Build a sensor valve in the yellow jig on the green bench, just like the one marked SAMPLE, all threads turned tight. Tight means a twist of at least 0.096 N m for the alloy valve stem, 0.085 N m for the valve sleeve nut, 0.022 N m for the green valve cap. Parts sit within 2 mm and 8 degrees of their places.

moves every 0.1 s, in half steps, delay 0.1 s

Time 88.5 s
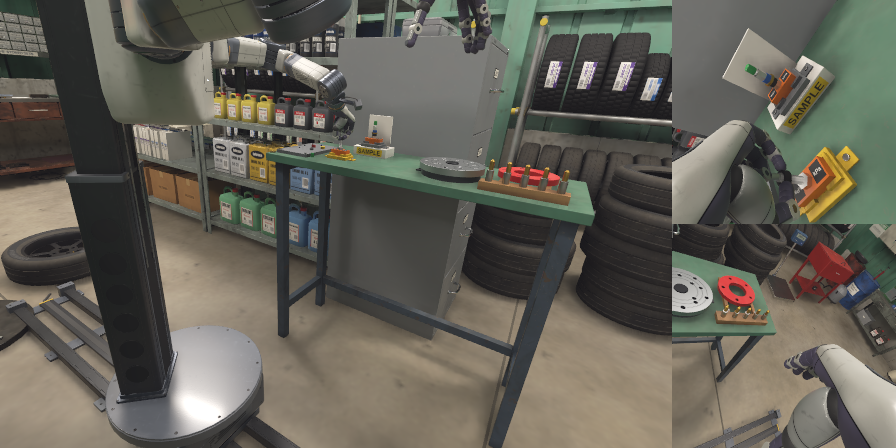C522 R545479419500600500598500522096t515488623i521606624m504606625r487607622l472604602e487474352 L506545568481596521438505422005t517468607i518440608m507456567r490459560l478459554e440476592

L502502500
L504502499
L502504502
Lt501497499i501505498
L500504502
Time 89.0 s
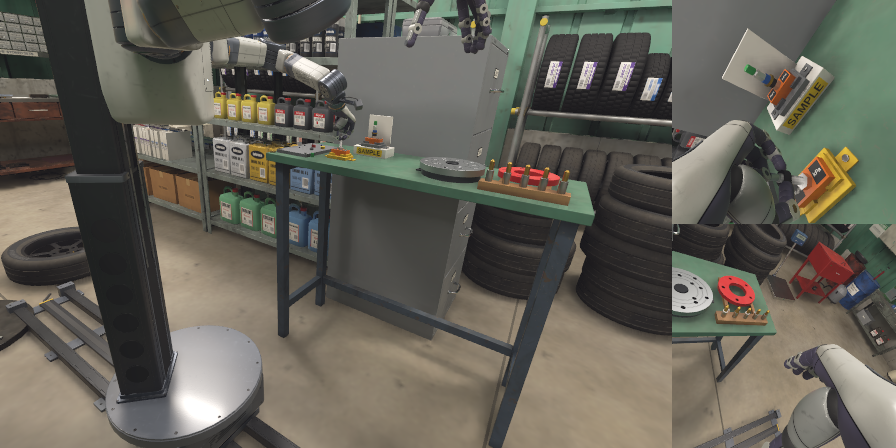C522 R544479419500600500598500522096t515488623i521606624m504606625r487607622l472604602e487474352 L507545568481596521438505422005t517468607i518440608m507456567r490459560l478459554e440476592

Lr500500499
Lm499500500l501500499
L500506500
hold
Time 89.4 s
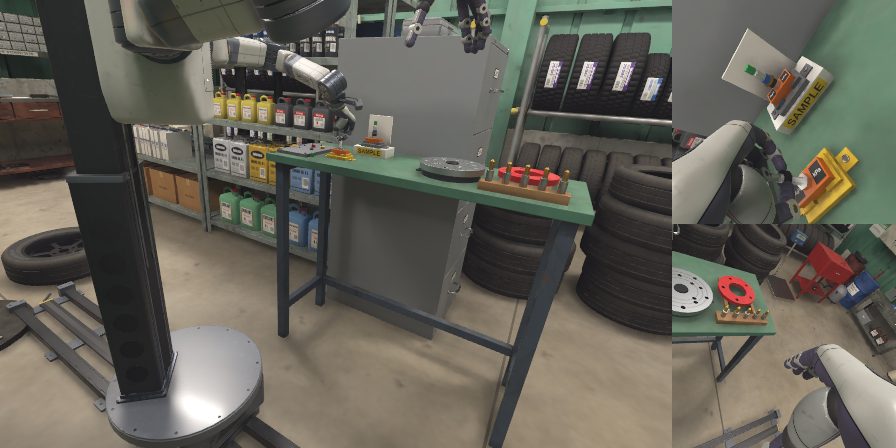C522 R544479419500600500598500522096t515488623i521606624m504606625r487607622l472604602e487474352 L507545568481596521438505422005t518468607i519441608m507456566r490459560l478459554e440476592

hold
L500494500
L498486500
L500484500
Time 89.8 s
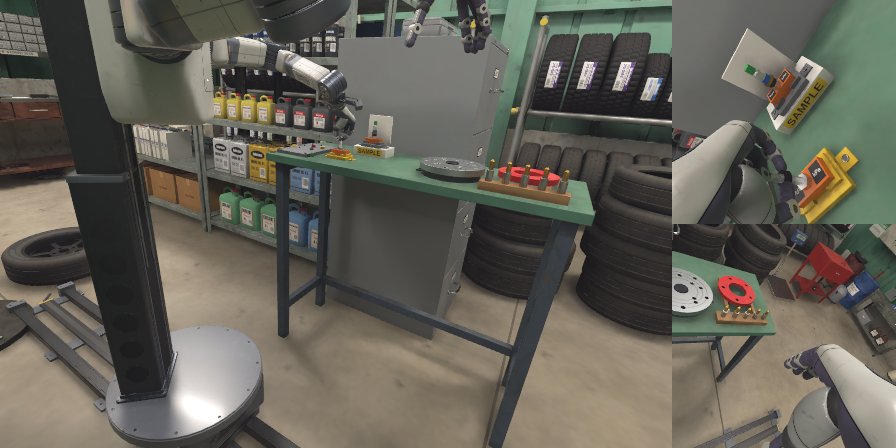C522 R544479419500600500598500522096t515488623i521606624m504606625r487607622l472604602e487474352 L507545568481596521438505422005t518468607i519441608m506456566r490459559l479459553e440476592

Lt500498499i500503498m501500500
Lm501500501l500500501
Lr500500501
hold
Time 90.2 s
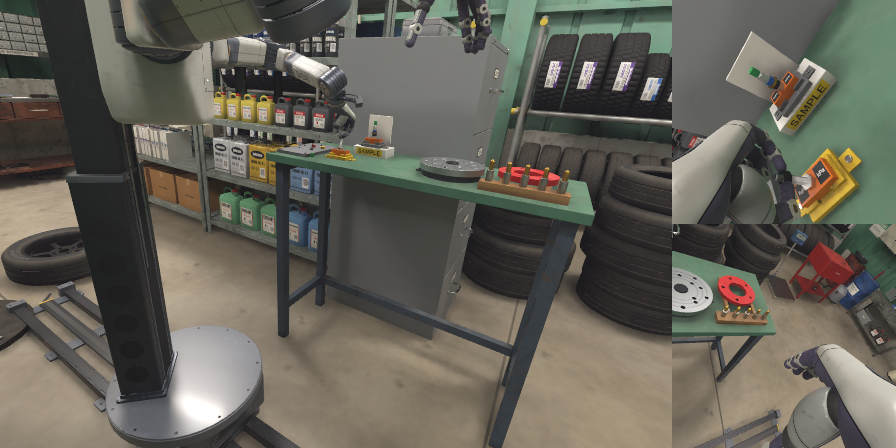C522 R544479419500600500598500522096t515488623i521606624m504606625r487607622l472604602e487474352 L507543568481596521438505422005t518468607i518441608m506456567r490459559l479459554e440476592

L500502502496500501500
L500504502490500499500
L500506502488500500500
L500508500
